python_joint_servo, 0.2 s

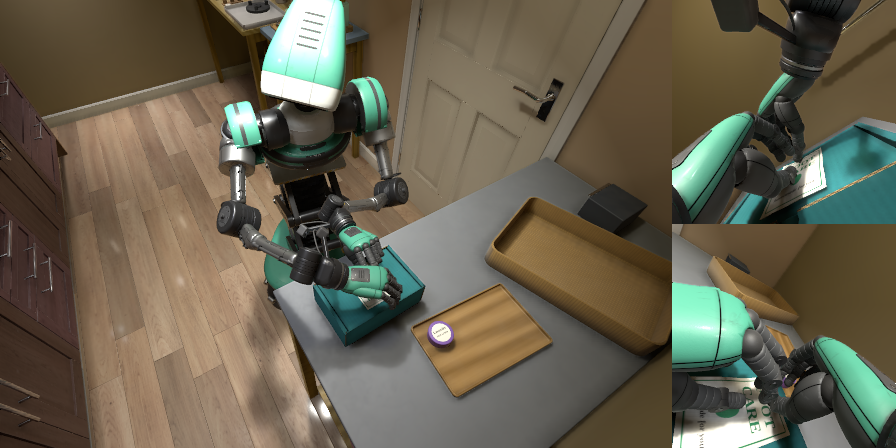R joints 87 16 -41 60 88 -68 -41, 699 -2 939, 14 37 -92, 34 85 40, 18, tips 18 30 125, 21 62 125, 4 62 125, -12 63 121, -28 65 109. L joints 58 4 -52 103 -41 -79 60, 646 -20 939, 78 11 -61, -60 -13 -79, 12, tips 15 -35 124, 24 -62 126, 7 -62 125, -10 -40 66, -22 -39 59. Torso joints 129. Base. Camera 1066 -240 1693, -62 21 -76, 34 94 -2
right.servo_j([1.522, 0.286, -0.711, 1.050, 1.542, -1.179, -0.715])
right.gripper.move(0.018)
right.move_thumb(0.018, 0.030, 0.125)
right.move_index(0.021, 0.062, 0.125)
right.move_middle(0.004, 0.062, 0.125)
right.move_ring(-0.012, 0.063, 0.121)
right.move_little(-0.028, 0.065, 0.109)
left.servo_j([1.011, 0.073, -0.910, 1.795, -0.720, -1.377, 1.045])
left.gripper.move(0.012)
left.move_thumb(0.015, -0.035, 0.124)
left.move_index(0.024, -0.062, 0.126)
left.move_middle(0.007, -0.062, 0.125)
left.move_ring(-0.010, -0.040, 0.066)
left.move_little(-0.022, -0.039, 0.059)
torso.move(0.129)
base.move(0.000, 0.000, 0.000)

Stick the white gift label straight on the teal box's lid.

right.servo_j([1.514, 0.281, -0.712, 1.027, 1.541, -1.171, -0.744])
right.gripper.move(0.031)
right.move_thumb(0.004, 0.017, 0.125)
right.move_little(-0.027, 0.066, 0.109)
left.servo_j([1.032, 0.066, -0.910, 1.813, -0.703, -1.406, 1.021])
left.gripper.move(0.016)
left.move_thumb(0.015, -0.031, 0.125)
left.move_middle(0.007, -0.063, 0.125)
left.move_little(-0.021, -0.040, 0.059)
torso.move(0.127)
